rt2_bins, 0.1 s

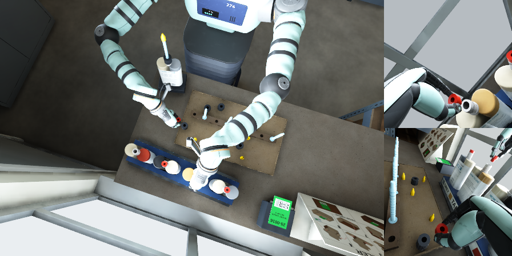R 524 -40 142, -24 25 -94, 72 69 0, 9, tips 13 22 104, 13 50 106, 5 37 55. L 730 105 267, 0 0 -100, -100 8 0, 8, tips 14 -24 104, 13 -52 105, 6 -38 52. Base. Camera 721 90 1061, -20 -7 -98, -31 95 0

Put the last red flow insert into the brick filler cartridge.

0 141 120 139 127 128 106 255 128 128 128 128 128 128 128 128 128 128 128 128 128 128 128 255 128 128 128 128 128 128 128 128 128 128 128 128
